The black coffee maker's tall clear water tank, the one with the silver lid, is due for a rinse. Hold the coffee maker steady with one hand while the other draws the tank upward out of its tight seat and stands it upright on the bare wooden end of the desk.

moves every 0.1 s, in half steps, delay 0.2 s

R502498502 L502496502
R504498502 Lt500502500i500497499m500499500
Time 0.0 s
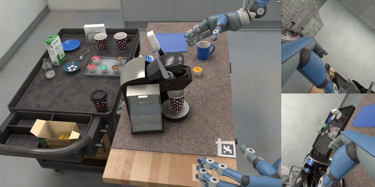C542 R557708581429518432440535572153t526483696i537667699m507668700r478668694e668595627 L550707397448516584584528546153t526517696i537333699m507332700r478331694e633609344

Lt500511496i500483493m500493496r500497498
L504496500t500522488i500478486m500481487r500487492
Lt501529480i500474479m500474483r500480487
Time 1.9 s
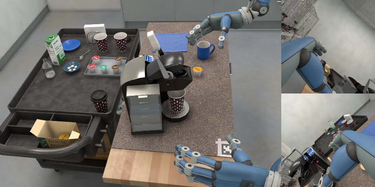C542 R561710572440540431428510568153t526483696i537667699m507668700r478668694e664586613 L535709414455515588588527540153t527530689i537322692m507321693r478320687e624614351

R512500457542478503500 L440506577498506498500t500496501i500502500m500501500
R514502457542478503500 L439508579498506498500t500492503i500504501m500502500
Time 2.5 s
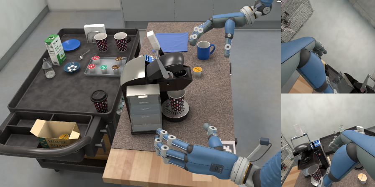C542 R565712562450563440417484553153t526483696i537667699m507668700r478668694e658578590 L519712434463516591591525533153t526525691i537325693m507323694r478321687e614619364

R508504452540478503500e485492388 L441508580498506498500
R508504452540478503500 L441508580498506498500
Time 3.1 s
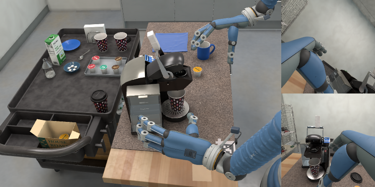C542 R566714551458580458410467527153t526483696i537667699m507668700r478668694e656573562 L504716453470516594594524525153t527528691i537322692m507322694r478321687e604625378

R498508452542478503500e505500444 L447510584498504498500
R494510453542480503500e502504448 L447512584498504498500
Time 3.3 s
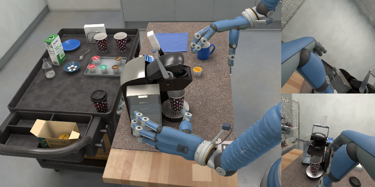C542 R566715547460585466409463517153t526483696i537667699m507668700r478668694e657573553 L499717460473516595594524523153t527528691i537322692m507322694r478321687e602629383

R490510455542478503500e500506450 L449514584498504498500
R485508459538480503500e497508460 L454514579498504498500
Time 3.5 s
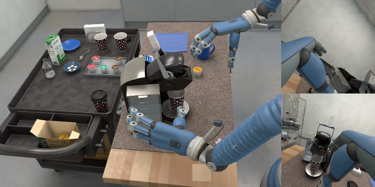C542 R566716543461588475408461507153t526483696i537667698m507668700r478668694e658573548 L494718467475516596595523520153t527528691i537322692m507322694r478321687e599632388

R483506466534482503500e494510475 L462512571
R486504475526486502500e491510491 L473508558500500500500
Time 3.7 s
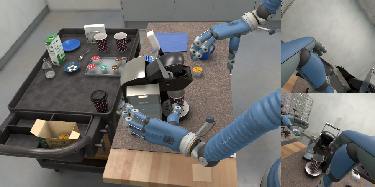C542 R565718540461591484408460496153t526483696i537667698m507668700r478668694e659572543 L490720474478517596596523518153t527528691i537322692m507322694r478321687e597635393

R489504485520490502500e488510501 L482504545
R495500492512492503500 L490502527
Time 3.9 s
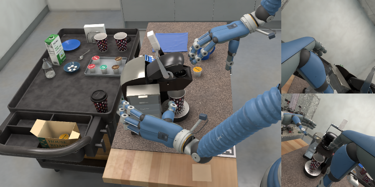C542 R563718538462592491409461488153t526483696i537667698m507668700r478668694e660573539 L486721479480517597596522516153t527528691i537322692m507322694r478321687e595639398

L497500514
L502496506498498500500
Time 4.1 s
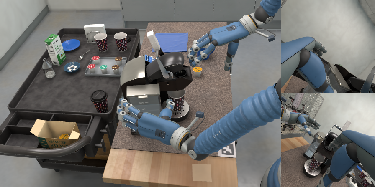C542 R562719537461592495409461483153t526483696i537667698m507668700r478668694e660572538 L485722483480516597596522516153t527528691i537322692m507322694r478321687e595641401

L504496502
hold
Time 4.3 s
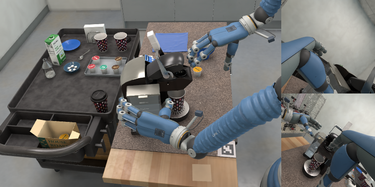C542 R561719536461592496410461481153t526483696i537667698m507668700r478668694e660573538 L484722484479516596596522517153t527528691i537322692m507322694r478321687e594642402

hold
R502498502
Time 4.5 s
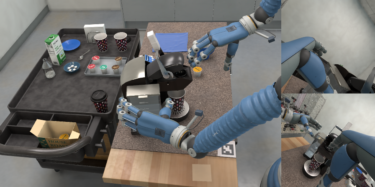C542 R562719536461592496410461481153t526483696i537667698m507668700r478668694e660573538 L484722484479517596596522517153t527528691i537322692m507322694r478321687e594642402

hold
R504496502 L504494502
R506496504 L506492502
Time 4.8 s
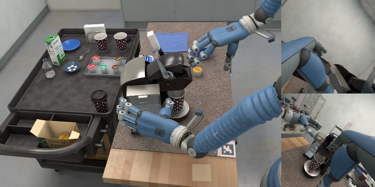C542 R561719536461592496410461481153t526483696i537667698m507668700r478668694e660573538 L484722484479517596596522517153t527528691i537322692m507322694r478321687e594641402

hold
hold
hold
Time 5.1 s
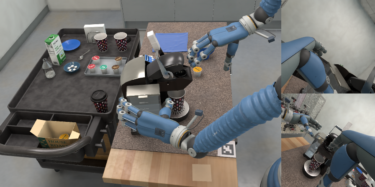C542 R562719536461592496410461481153t526483696i537667698m507668700r478668694e660573538 L484722484479517596596522517153t527528691i537322692m507322694r478321687e594641402

hold
R494508500e478514526 L501500514
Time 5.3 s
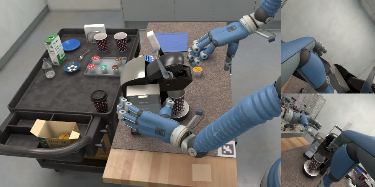C542 R562719536461592496410460481153t526483696i537667698m507668700r478668694e660573539 L484722484479517596596522517153t527528691i537322692m507322694r478321687e595641402

R486518501e466520545 L502504528
R482530501e455530563 L500508548
R482536503e451534562 L499510560t500498500i500501500m500501500r500503502
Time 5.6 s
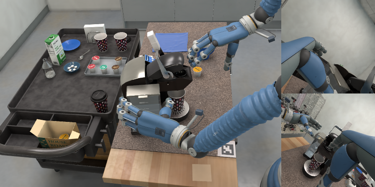C542 R562719536461592496410460481153t526483696i537667698m507668700r478668694e660573539 L484722484479517596596522517153t527528691i537322692m507322694r478321687e594641402

R490536501e454536546 L499510566t500495502i500502501
R498532500e458534527 L501512566i500504502m500504502
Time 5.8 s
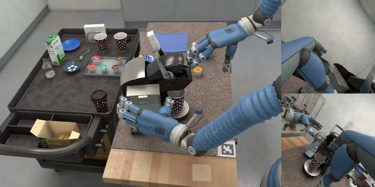C542 R560722536461592496410461481153t526483696i537667698m507668700r478668694e657574544 L484723487480517596596522516153t527528691i537322692m507322694r478321687e594642404

R502526500 L501510556t500496501i500502500m500501500r500503502
R504522500500500500500 L502506548t500489503i500506502m500503501
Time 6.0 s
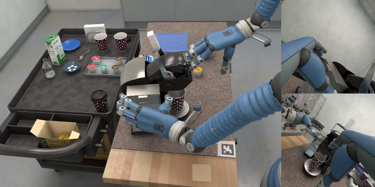C542 R558725536461592496410461481153t526483696i537667698m507668700r478668694e654577548 L484724493480517596596522516153t527526691i537323693m507323694r478323689e594644407

R506520500 L503504536t500481505i500510503m500505501
R506522500 L502504526t500481505i500510504m500506502
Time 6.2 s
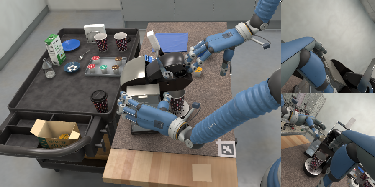C542 R558728536460592496410460481153t526483696i537667698m507669699r478668694e651578549 L483725498480517596596522516153t527523692i537326694m507325695r478324689e593646411

Rm500497501 L501500516
Ri500498501 Lt500515497i500490497m500496500r500502501
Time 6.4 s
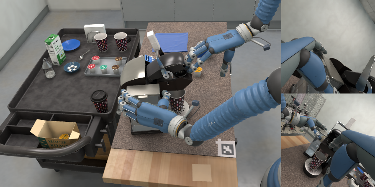C542 R558728536459591496411459481153t526483696i537668698m507670699r478668694e650580549 L484726501480517596596522516153t527514695i537330695m507326695r478326690e593647413

Ri500497501m500495501 Lt499520495i500490498m500496500r500499500
Rm500495502 Li500511503m500500502r500504502
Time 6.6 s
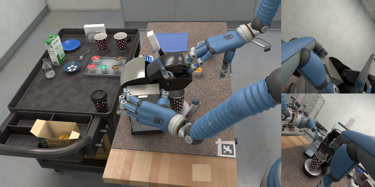C542 R558729536457590495412457481153t526483696i537669698m507671699r478668694e649581548 L484726503480517596596522516148t527507697i537336697m507330696r478326690e593648414

Ri500497501m500494502 Lt500506498i500510505m500511504r500511503
Li500509504m500512503r500512503
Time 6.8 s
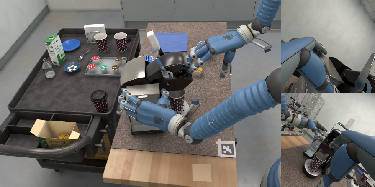C542 R558729536457590495412457481153t526483696i537669698m507671699r478668694e648581548 L483726503480517596596522516153t527519695i537327695m507326696r478327691e593648414

Ri501497501 Lt500498500i500507500m500511501r500510501
Rm501494501 Lt500499500i500512500m500501500r500512500
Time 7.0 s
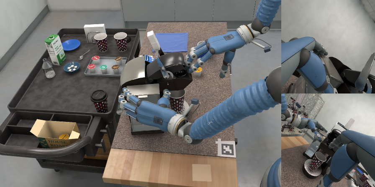C542 R558729536456590495412456481153t526483696i537668698m507670699r478668694e648581549 L483726503480517596596522516153t526526692i537338699m507330698r478330692e593648414

Rm501494501 Li500510499r500512500
Rm501494501 Lt500495502i499499501m500503501r500501500
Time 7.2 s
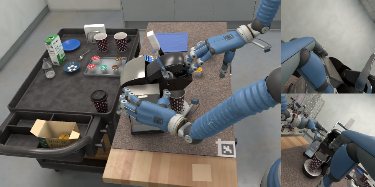C542 R558729536456590495412456481153t526483696i537667698m507670699r478668694e648581549 L483726503479517596596522517153t526524693i537340700m507335699r478338694e593648414

Rm500494501 Lt500483505i499503502m500508501r500503501
Lt500473507i499510503m500511501r500505501
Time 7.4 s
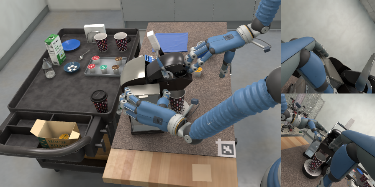C542 R558729536456590495412456481153t526482696i537667698m507669699r478668694e648581549 L483726503479517596596523517153t526524693i538347699m507335699r478343693e593648414

Rm500493502 Lt500474505i499514501m500511500r500505501
Li499511501
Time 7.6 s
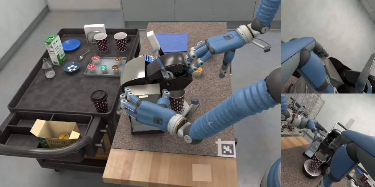C542 R558729536456590495412456481153t526482696i537667699m507669699r478668694e648581549 L483726503479517596596523517151t526518695i537345701m507337700r478342693e593648414

Lt500473506i499514499m501519500r501505501
L504498502t500473506m501520500
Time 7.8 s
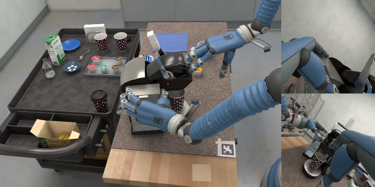C542 R558729536456590495412456481153t526482696i537667699m507669699r478668694e648581549 L483726503480517596596523516140t526511697i538352702m506338700r477343694e593648414

Rm500492501 L504494502
L502490502i498506500m501522500r501506501
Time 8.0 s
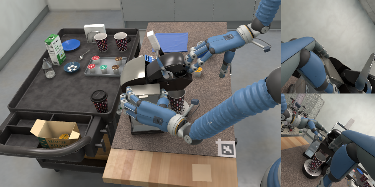C542 R558729536456590495412456481153t526482696i537667699m507669700r478668694e648581549 L483726503480517596596523516138t527511697i538355702m506338699r477343694e593648414

L500482502
L500472500
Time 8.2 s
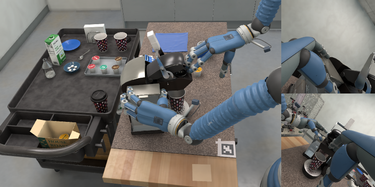C542 R558729536456590495412456481153t526482696i537667699m507669700r478668694e648581549 L484726503480517597596524516137t527510698i539359701m506336699r477341694e593648414

Ri500499500 L500460500
L500448498
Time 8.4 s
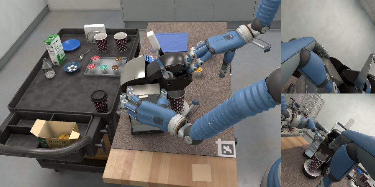C542 R558729536456590495412456481153t526482696i537666699m507669699r478668694e648581549 L484726503480517597596523516137t526510698i539359701m505336699r477340694e593648414

L500440494i498504500m504523500r503508501
L503442492
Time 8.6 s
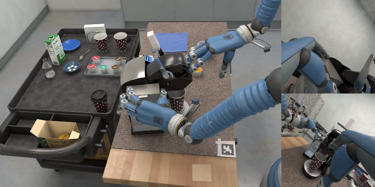C542 R557729536456590495412456481153t526482696i537666699m507668699r478668694e648581549 L484725503480517597596523516136t524509698i538360701m504335699r476340694e593646413

Ri500501500 L503454492
L503460492
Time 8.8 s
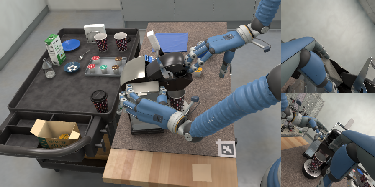C542 R557729536456590495412456481153t526483696i537666699m507668699r478668694e649581549 L483721503479516597596522517135t525509699i538360701m504335699r476340694e593643413

Rm501492501 L502472496
L502480498t501476504i499502500m504523500
